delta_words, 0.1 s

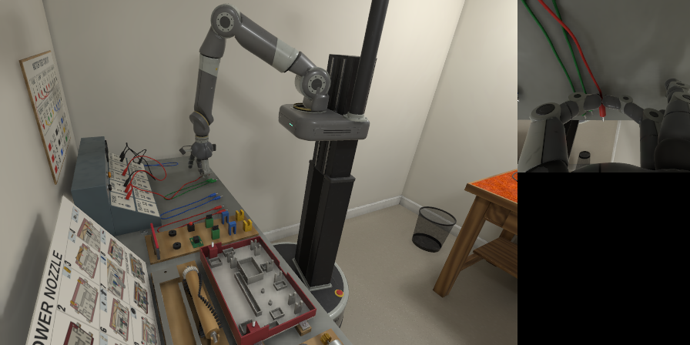R -234 583 1177, -2 100 4, -46 -5 89, 0, tips 0 -16 157, 30 108 169, 0 8 160, -30 113 167. Base. Camera 609, 3 43 90, 100 -6 0

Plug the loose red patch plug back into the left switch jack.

R right 0 tipaway 0 close 1t500502499i500501500m500498499r500502498 B500500500
